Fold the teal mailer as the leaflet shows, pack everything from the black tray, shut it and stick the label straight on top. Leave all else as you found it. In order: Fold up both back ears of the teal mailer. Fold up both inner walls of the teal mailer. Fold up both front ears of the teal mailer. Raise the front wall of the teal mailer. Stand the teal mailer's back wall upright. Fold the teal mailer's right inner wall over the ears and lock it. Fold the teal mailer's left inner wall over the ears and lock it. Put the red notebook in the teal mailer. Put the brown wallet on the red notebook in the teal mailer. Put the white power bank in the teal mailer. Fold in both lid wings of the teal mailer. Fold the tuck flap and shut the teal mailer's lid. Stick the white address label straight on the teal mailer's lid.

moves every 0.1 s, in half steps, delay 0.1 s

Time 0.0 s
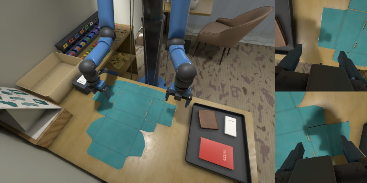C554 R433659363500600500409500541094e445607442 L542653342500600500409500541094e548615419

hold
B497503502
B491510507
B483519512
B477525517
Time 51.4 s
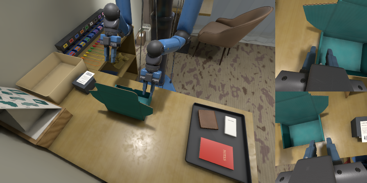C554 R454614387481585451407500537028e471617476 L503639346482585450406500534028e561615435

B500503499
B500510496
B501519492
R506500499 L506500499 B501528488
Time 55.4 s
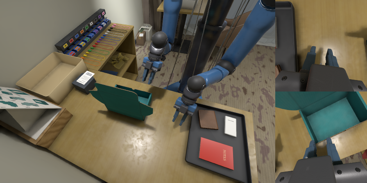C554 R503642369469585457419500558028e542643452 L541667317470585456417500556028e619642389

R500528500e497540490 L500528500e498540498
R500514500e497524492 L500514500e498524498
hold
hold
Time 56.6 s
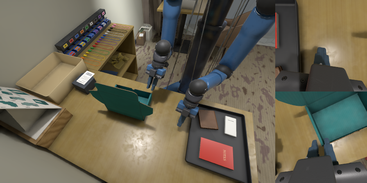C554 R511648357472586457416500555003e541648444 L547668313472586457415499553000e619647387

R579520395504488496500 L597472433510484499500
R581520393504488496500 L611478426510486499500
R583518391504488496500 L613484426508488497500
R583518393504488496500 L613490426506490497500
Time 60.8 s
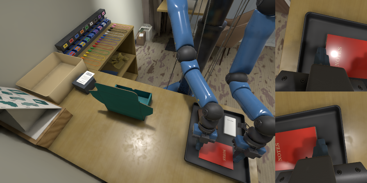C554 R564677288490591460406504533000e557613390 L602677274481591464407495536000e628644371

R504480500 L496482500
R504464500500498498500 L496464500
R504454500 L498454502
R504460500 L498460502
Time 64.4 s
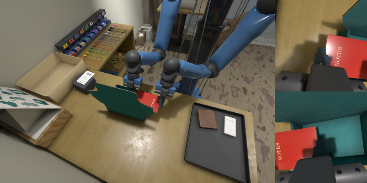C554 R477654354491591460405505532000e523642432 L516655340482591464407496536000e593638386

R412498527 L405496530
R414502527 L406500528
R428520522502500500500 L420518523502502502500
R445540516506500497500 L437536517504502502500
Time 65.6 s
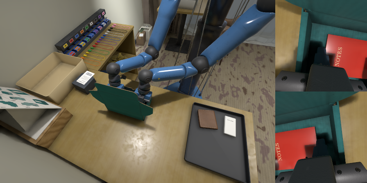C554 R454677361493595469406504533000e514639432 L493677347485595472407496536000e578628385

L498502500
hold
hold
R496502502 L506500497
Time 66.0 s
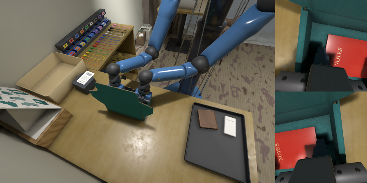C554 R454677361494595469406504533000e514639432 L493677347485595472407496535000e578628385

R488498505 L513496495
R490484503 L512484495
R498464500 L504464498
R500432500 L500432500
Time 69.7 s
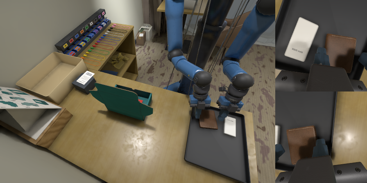C554 R571673327504591458401509511000e553642427 L601674323484591461402490519000e640648415

R500522500 L500522500
R500514500 L500512500
R502506500 L498506500
R506502499 L494502501
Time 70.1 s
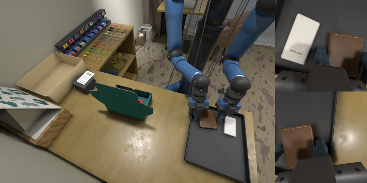C554 R571677327504591458401509511000e553643428 L601677323483591462402490519000e640648416

R508500499 L490500501
R508500499 L490500501
R508500499 L492500501
hold
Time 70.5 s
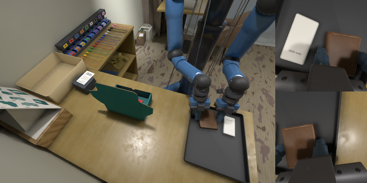C554 R573677327504591458401509511000e553642427 L600677323484591461402491519000e641648415

R504494500 L496496500500500500500
R502486500 L498488500
R502472500 L498474498
R502458500 L498458500
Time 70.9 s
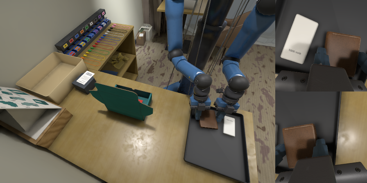C554 R573674327504591458401509511000e553642427 L600674323484591461402491519000e640649414

R504458500 L498458500
R504468500 L498468500
R504480500 L498480500
L498490500
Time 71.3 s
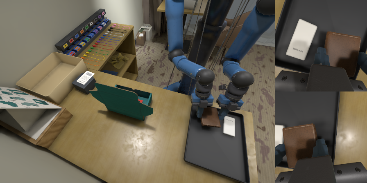C554 R573667327504591458401509511000e554641425 L600668323484591461402491519000e639649411

hold
R502498500
hold
R502494500 L498494500
R502486500 L498486500
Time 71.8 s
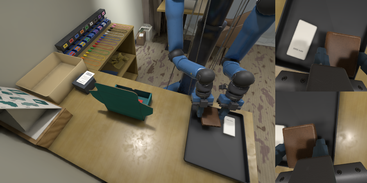C554 R573667327504591458401509511000e554641425 L600667323484591461402491519000e639649411

R495474494 L490474497
R483464488 L477464488
R460472480500502498500 L455472477500504502500
R435494471500504498500 L430494465500506502500
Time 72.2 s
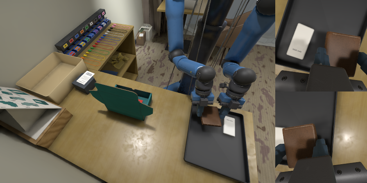C554 R566661324503591458401509512000e553640421 L593661319483591462403491520000e636649404

R418506470500506500500 L412506467500506500500
R412506481500506500500 L405504480500506500500
R409498500500506498500 L403496496500506502500
R409490518500506498500 L405490512500508502500
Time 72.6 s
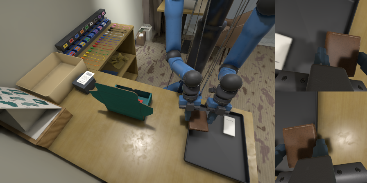C554 R549662321502591458402509516000e546639419 L575662315483591463403491524000e627649392

R413486531500506500500 L408486526498508502500
R416484539500504500500 L411482534498506502500
R418482543500504500500 L414482539500506502500
R420484545500504500500 L414482543500506502500
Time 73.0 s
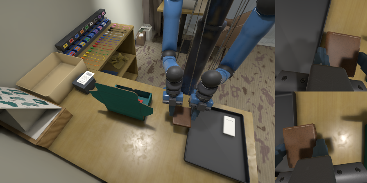C554 R529659329500591458403509520000e540641424 L556659322481591463404491528000e619647388

R420484547500504498500 L416482543500506502500
R421484549500504498500 L416484545500506502500
R421486549500504500500 L416486545500506502500
R419488547500504500500 L414486543
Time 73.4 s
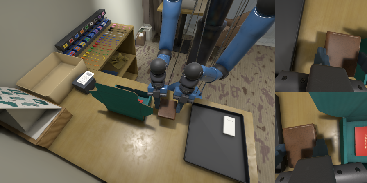C554 R511655339498591458403509524000e534643429 L537656332479591463406491532000e609645387

R418490543500504500500 L414488541500504502500
R416492541500504500500 L412490540500506502500
R416492539 L409492536
R415494537500502498500 L409494534502504502500
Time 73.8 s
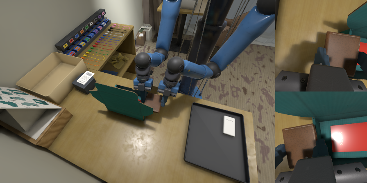C554 R493653348497591458404509526000e528643432 L518654340478591464406491534000e596640387

R413498533500504498500 L409496532502504502500
R411498530500504500500 L406498528500506502500
R412502527 L408502526
R414508525500502500500 L410506524500504502500
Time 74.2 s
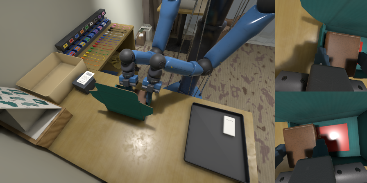C554 R473654355496591458405509529000e520641432 L498654347478591465407491536000e582632387

R428522520 L423520518
R453544513500502500500 L449544511
R479562506 L475562507500502502500
R496570502 L492568503
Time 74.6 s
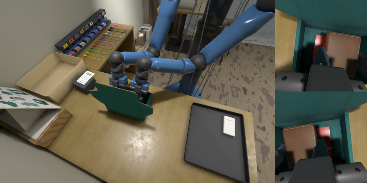C554 R461665359495591459405509530000e517640434 L486665350478591465408492538000e576627388

R502562502 L498560500
R504548500 L500546500
R502530500 L500530500
R504518500 L500516500
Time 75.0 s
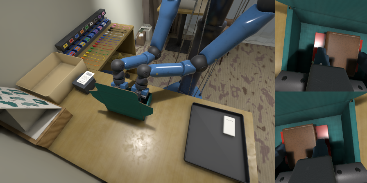C554 R461673359495591459405509530000e519642436 L486674350477591465408491538000e577628388

R504508500 L500506500
R504502500
L500500498
hold
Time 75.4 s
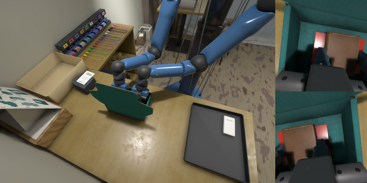C554 R461674359495591459405509530000e519642437 L486674350477591465408491538000e577628388

hold
R496500502 L508500497
R488498505 L515498494
R488486505 L513488493
R496468502 L506470495
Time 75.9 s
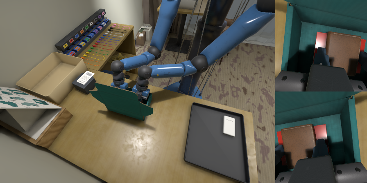C554 R459673359496591459405509530000e518642436 L488673349477591465408491538000e579629388

R500440500 L502442500
R496416504 L504420500500500500518
R477414531498508502500 L517422494
R452424559495516507500 L533440488500500498540
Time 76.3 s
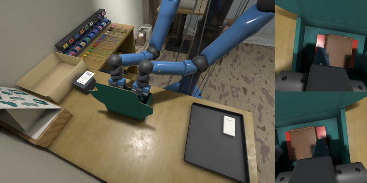C554 R458660361495591458405509531000e514640434 L489660349476591465408490538000e578629387

R432444584493522511500 L543468487500500498540
R422464597493526513500 L549488487500500498540
R422474597493524513500 L555500486500500498540
R431476586495522511500 L560502482500500498532
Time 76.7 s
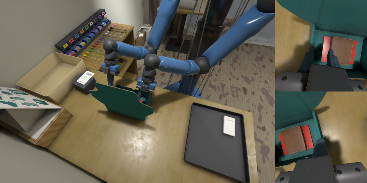C554 R441648382478587455413503548000e511641442 L500654346477591465408491539056e584633387

R450484562497516508500 L584504473
R470490535499510506500 L607508468500500498500
R488494515 L623512465500500496500
L629514464
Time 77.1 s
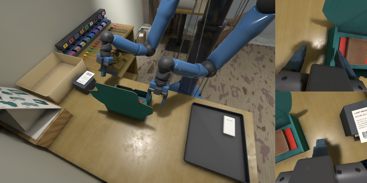C554 R433645391471585456417500556000e510641445 L519655340478591465408492539074e600641387

L631518466500500496500
L631522468499500494500
L631522468499500494500
L631518468499500494500
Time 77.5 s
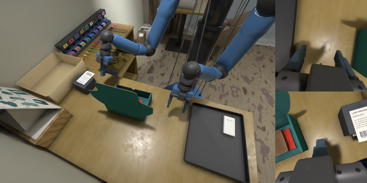C554 R433645392471585456417500556000e510641445 L548659332480592465408495539074e619648391

L631514466
L633510466500500496500
L633504466499500494500
L631500464
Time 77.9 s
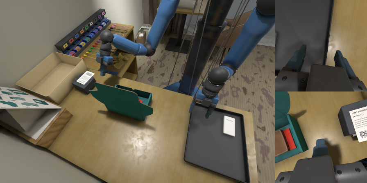C554 R433645391471585456417500556000e510641445 L577662325482592466408497540074e632649399

L631498462500500496500
L627498462
L607510468
L578522478
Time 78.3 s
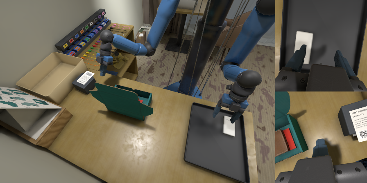C554 R433645392471585456417500556000e510641445 L605662318484593466408499540074e635650403

L541526488
L513524495
L502514498
L500504500500500498500
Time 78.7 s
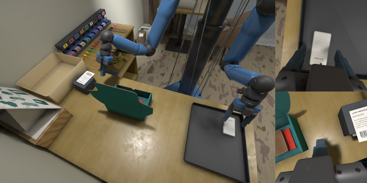C554 R433645392471585456417500556000e510641445 L613667315484593466408499540074e635649405

L500500500
hold
hold
hold
hold
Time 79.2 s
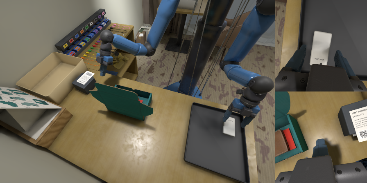C554 R433645392471585456417500556000e510641445 L612667315485593466408500540074e635649405

L502500498
hold
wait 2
L500506500
L498514500500498500500
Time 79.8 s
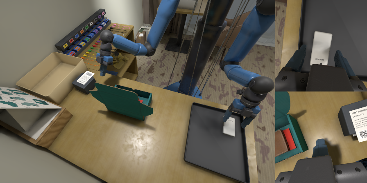C554 R433645392471585456417500556000e510641445 L613668315485593466408500540074e635649405

L498526502
L498536502500498500500
L498534500
L498526500
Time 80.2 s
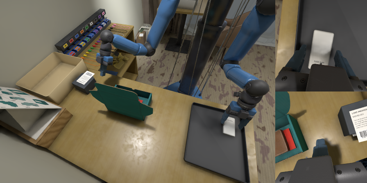C554 R433645392471585456417500556000e510641445 L612675315485593465408500539074e636649408

L500518500
L500510500
hold
hold
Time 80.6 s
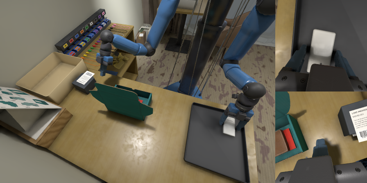C554 R433645392471585456417500556000e510641445 L612677315485593465408500539074e636649409

L500500502500500500460
L500500500500500500460
L500500500500500500460
hold
L500500500500500500460
L500500500500500500490
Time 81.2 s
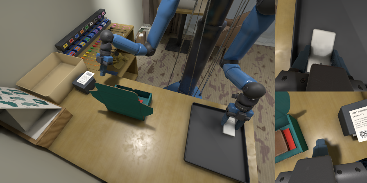C554 R433645392471585456417500556000e510641445 L612677315485593465408500539056e636649409

L500500500500500500490
L500500500500500500490
L500498500
L500492500
L500480500
L500466500
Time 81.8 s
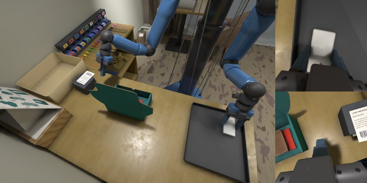C554 R433645391471585456417500556000e510641445 L612675315485593465408500539055e636649409

R500500502 L500456500
L500460500
L500474500
L500488500
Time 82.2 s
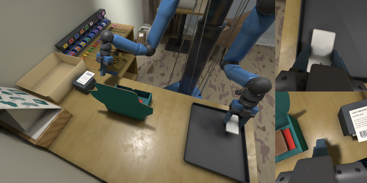C554 R433645392471585456417500556000e510641445 L612668315485593465408500539055e635649405

hold
hold
hold
L502490500
L498480500
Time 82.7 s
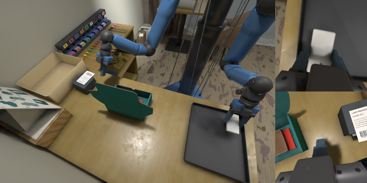C554 R433645392471585456417500556000e510641445 L612667315485593465408500539055e635649405

L480470502
L458468506
L427486510
L399506515500498500500
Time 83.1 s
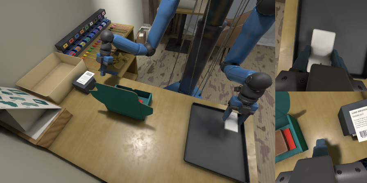C554 R433645392471585456417500556000e510641445 L603662316486593465408500538055e634650400

L387512520
L385508520
L386502524
L386498526500500502500
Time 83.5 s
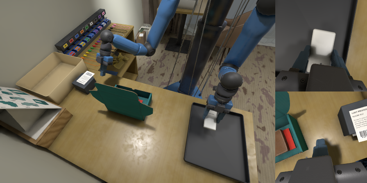C554 R433645392471585456417500556000e510641445 L578663321487593465407501537055e629649395

L386492528
L387488530
L387486532
L389484534500498500500
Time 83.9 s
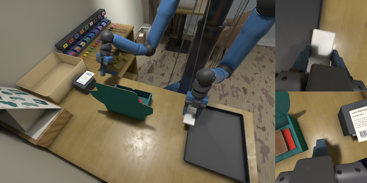C554 R433645392471585456417500556000e510641445 L552662328486593465407501537055e617647389

L391480536
L391478536
L391480536500500502500
L391480538
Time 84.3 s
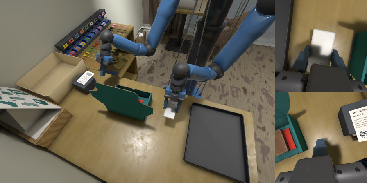C554 R433645392471585456417500556000e510641445 L528658335487593465407501536055e600641386

L391480538500500502500
L391482538
L391486538500498502500
L391488538
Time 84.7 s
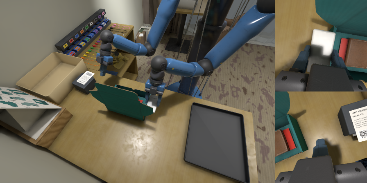C554 R433645392471585456417500556000e510641445 L504654344487593465406500535055e582631386

L389492538
L391500536
L405516530
L420534525500500502500
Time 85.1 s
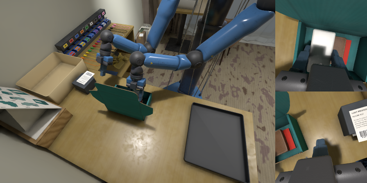C554 R433645392471585456417500556000e510641445 L480655352488593464406501534055e565616388

L453554515
L484562504
L500554498
L502536498
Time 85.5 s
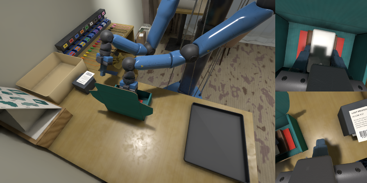C554 R433645392471585456417500556000e510641445 L474668354487593464406500534055e560610389

L502522500
L500510500
hold
hold
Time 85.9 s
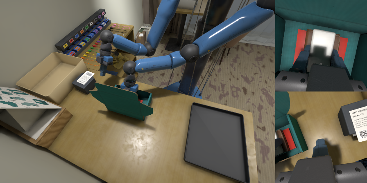C554 R433645392471585456417500556000e510641445 L474670354487593465406500534055e560610389

hold
L502500500500500500511
hold
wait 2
L500498500
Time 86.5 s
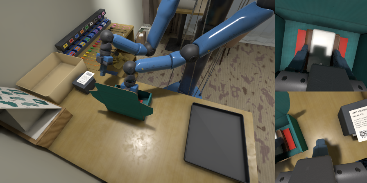C554 R433645392471585456417500556000e510641445 L474670354487593465406500535066e560610389

L500486500
L500470500
L502448500
L500434500
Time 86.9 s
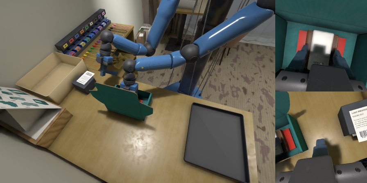C554 R433645392471585456417500556000e510641445 L474664354487593465406500535066e561610389

L500442500
L500462500
L500482500
hold
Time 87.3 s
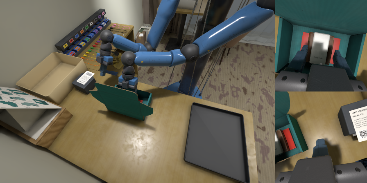C554 R433645392471585456417500556000e510641445 L474655354487593465406500535066e560609389

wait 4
R502498500
hold
R502500500
hold
hold
R500496500 L502496500
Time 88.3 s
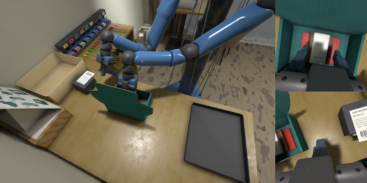C554 R433645392471585456417500556000e510641445 L474655354487593465406500535066e560609389

R500486500e500488500 L502486500e498486500
R500470500e502472502 L500470500e498468500
R500458500e500460502 L500456500e498456500
R502450502e498456500 L502450502e498456500
